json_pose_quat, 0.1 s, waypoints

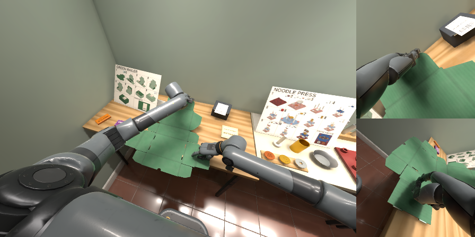R 453 -26 815, 10 -1 -99, 5 100 0, 0, tips 36 77 94, 30 111 120, 6 40 65, -13 38 60. L 702 174 932, 5 1 -100, -100 6 -5, 0, tips 66 -95 79, 27 -81 104, 6 -84 110, -16 -78 105. Head 18 47. Camera 124 23 1454, 65 21 -73, 31 -95 0
{"right": {"position": [0.453, -0.026, 0.815], "rotation": [0.050, 0.027, 0.998, -0.003], "gripper": 0.000, "thumb": [0.036, 0.077, 0.094], "index": [0.030, 0.111, 0.120], "middle": [0.006, 0.040, 0.065], "ring": [-0.013, 0.038, 0.060]}, "left": {"position": [0.702, 0.174, 0.932], "rotation": [0.023, -0.684, 0.729, -0.014], "gripper": 0.000, "thumb": [0.066, -0.095, 0.079], "index": [0.027, -0.081, 0.104], "middle": [0.006, -0.084, 0.110], "ring": [-0.016, -0.078, 0.105]}, "head": [0.312, 0.820]}

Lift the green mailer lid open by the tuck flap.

{"right": {"position": [0.452, -0.027, 0.806], "rotation": [0.049, 0.026, 0.998, -0.025], "index": [0.029, 0.110, 0.121]}, "left": {"position": [0.691, 0.178, 0.947], "rotation": [0.013, -0.666, 0.746, -0.008], "index": [0.028, -0.084, 0.105], "ring": [-0.016, -0.079, 0.105]}}
